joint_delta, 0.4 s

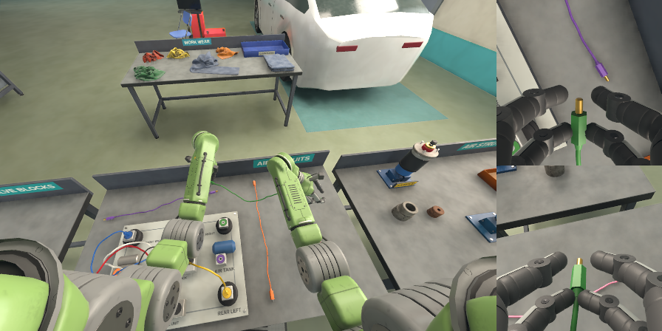R joints -14 -12 67 44 7 -137 -121, 489 -276 233, -4 -70 -71, -100 6 0, 19, tips 19 -17 147, 18 18 147, -18 6 144, -18 -12 147. L joints -4 14 28 69 44 -140 -141, 570 204 204, 4 16 -99, 96 -26 0, 19, tips 18 17 147, 18 -17 147, -18 -12 147, -18 12 147. Torso joints 834. Base. Camera 109 -2 895, 63 2 -78, 3 -100 0

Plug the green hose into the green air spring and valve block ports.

R501500499502500501499500m500484491r500513495 L499500501500501499501501t500499500i500500500m500514495r500487495 T497 B500501500
